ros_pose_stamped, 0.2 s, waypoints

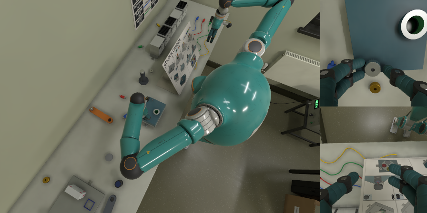R 300 -355 241, -1 0 -100, -25 97 1, 49, tips 0 -34 145, 12 33 147, -12 32 147. L 325 323 91, 0 -1 -100, -99 -10 0, 30, tips 0 24 145, 12 -23 146, -12 -23 146. Base. Camera 58 498 969, 23 -31 -92, -77 -64 2
right_pose: {position: {x: 0.3002, y: -0.3551, z: 0.2411}, orientation: {x: 0.126, y: -0.992, z: -0.003, w: 0.005}}
right_gripper: {position: 0.0492}
right_thumb: {thumb_x: 0.0000, thumb_y: -0.0337, thumb_z: 0.1452}
right_index: {index_x: 0.0115, index_y: 0.0329, index_z: 0.1468}
right_middle: {middle_x: -0.0115, middle_y: 0.0324, middle_z: 0.1466}
left_pose: {position: {x: 0.3251, y: 0.3230, z: 0.0914}, orientation: {x: 0.742, y: -0.670, z: 0.002, w: 0.003}}
left_gripper: {position: 0.0295}
left_thumb: {thumb_x: 0.0000, thumb_y: 0.0240, thumb_z: 0.1452}
left_index: {index_x: 0.0115, index_y: -0.0226, index_z: 0.1462}
left_middle: {middle_x: -0.0115, middle_y: -0.0226, middle_z: 0.1461}
base: {forward: 0.0000, left: 0.0000, turn_left: 0.000}

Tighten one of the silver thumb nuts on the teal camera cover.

right_pose: {position: {x: 0.3001, y: -0.3548, z: 0.2409}, orientation: {x: 0.126, y: -0.992, z: -0.003, w: 0.005}}
right_gripper: {position: 0.0497}
right_thumb: {thumb_x: 0.0000, thumb_y: -0.0339, thumb_z: 0.1453}
right_index: {index_x: 0.0115, index_y: 0.0333, index_z: 0.1461}
right_middle: {middle_x: -0.0115, middle_y: 0.0327, middle_z: 0.1467}
left_pose: {position: {x: 0.3256, y: 0.3221, z: 0.0913}, orientation: {x: 0.889, y: -0.459, z: -0.003, w: 0.005}}
left_gripper: {position: 0.0296}
left_thumb: {thumb_x: 0.0000, thumb_y: 0.0242, thumb_z: 0.1452}
left_index: {index_x: 0.0115, index_y: -0.0228, index_z: 0.1462}
left_middle: {middle_x: -0.0115, middle_y: -0.0227, middle_z: 0.1461}
base: {forward: -0.0001, left: 0.0000, turn_left: 0.000}
